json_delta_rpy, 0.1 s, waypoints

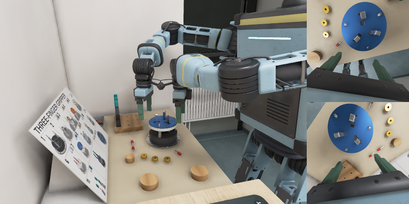R 465 -259 132, 1 0 -100, 57 82 1, 95. L 332 -171 132, -1 0 -100, -55 -83 1, 94. Base. Camera 663 553 473, -26 -91 -33, -96 29 -4

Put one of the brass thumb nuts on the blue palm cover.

{"right": {"position": {"x": 1.0, "y": -3.5, "z": 28.8}, "rotation": {"roll": -0.1, "pitch": 0.0, "yaw": -0.7}}, "left": {"position": {"x": -0.1, "y": 2.9, "z": 27.9}, "rotation": {"roll": 0.0, "pitch": 0.0, "yaw": -1.0}}, "base": {"forward": 0.1, "left": 0.1, "turn_left": 0.0}}
